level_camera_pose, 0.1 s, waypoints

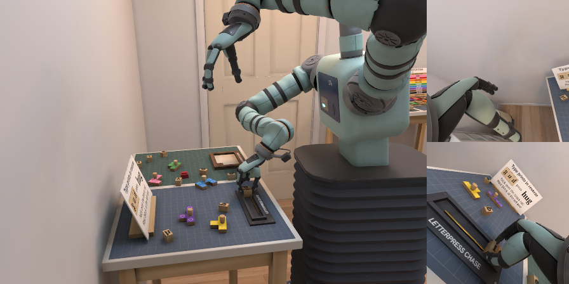R 91 465 939, -2 100 0, -99 -3 -14, 12, tips 13 22 104, 12 57 105, 5 38 53. L 18 90 668, 0 100 -1, 65 1 76, 81, tips 13 10 103, 18 -89 104, 3 -90 105. Base. Camera 497, -1 31 95, 100 4 0
R523616485498600500401497486012t500500500i500500500m500500500 L504522417500600499565501576081t500500500i500500500m500500500 B500500500

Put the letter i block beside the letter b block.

R522617485499600500401499486000t500512497i503488496 L504522417499600499566501575081
